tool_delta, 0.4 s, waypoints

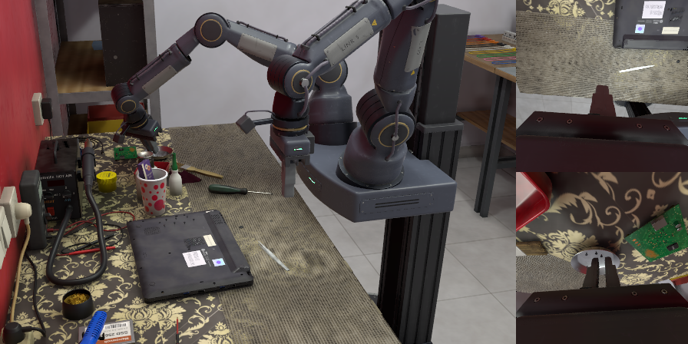R -322 715 1774, 22 87 45, -90 0 44, 10. L 62 514 1066, 0 100 -1, -24 1 97, 0. Base. Camera 747, 0 41 91, 100 -1 0

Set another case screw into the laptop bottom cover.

R503500504500500500501 L500500500 B500500500
